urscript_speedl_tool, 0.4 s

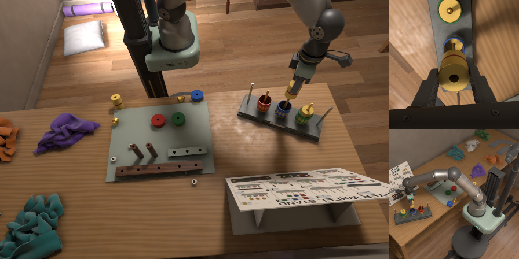R 299 613 482, 0 100 0, -41 0 -91, 40. Base. Camera 833, -6 88 47, 100 6 0

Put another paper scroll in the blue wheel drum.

speedl(in_tool([0.004, -0.002, 0.049, 0.00, 0.00, 0.00]), a=5)
rq_move(177)
set_base([0.000, 0.000, 0.000])
